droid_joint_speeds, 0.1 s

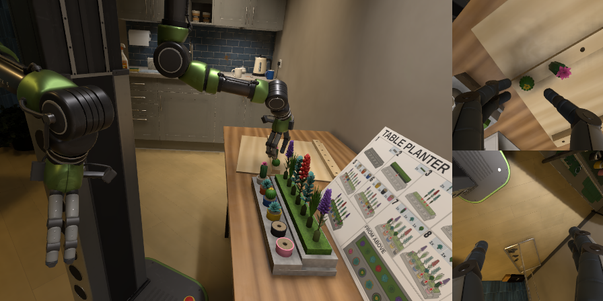R joints -2 -41 117 1 -107 34, 137 -267 119, 7 -35 -93, 89 -40 22, 126, tips 0 -75 146, 12 74 147, -12 74 147. L joints 28 -12 93 -34 -56 -121, 355 424 83, 0 0 -100, 28 96 0, 52, tips 0 35 145, 12 -34 146, -12 -34 146. Torso joints 828. Base. Camera 542 -451 453, -38 83 -40, 89 44 6

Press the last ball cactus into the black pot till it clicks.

[0.01, 0.00, 0.00, 0.00, 0.00, -0.01, 0.00, 0.000, 0.000, 0.000, 0.000, 0.000, 0.000, 0.000, 0.000, 0.000, -0.03, 0.08, -0.37, -0.13, 0.22, 0.23, 0.64, 0.000, -0.044, -0.001, 0.000, 0.053, 0.000, 0.000, 0.043, -0.001, 0.000, 0.000, 0.000, 0.00]
